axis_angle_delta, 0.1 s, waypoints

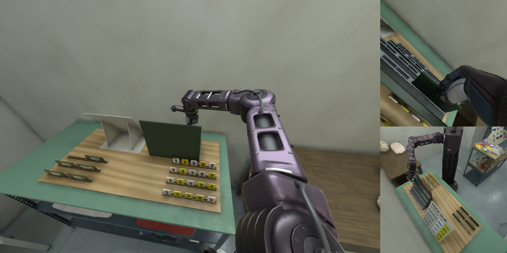R 555 -368 238, -22 20 -96, 70 -65 -29, 0, tips 13 34 104, 20 47 105, 6 46 105, -9 36 47, -18 35 43. Base. Camera 121 -54 683, 63 -46 -63, -59 -81 0

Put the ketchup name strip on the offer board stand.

position: 0.0 -0.1 -0.5; rotation: -0.77 -0.42 -0.48 0.1; thumb: 0.1 1.0 -0.2; index: -0.1 -0.5 -0.2; middle: -0.1 -0.5 -0.2; ring: 0.0 0.0 0.0; little: 0.1 -0.1 0.1
base: 0.0 0.0 0.0
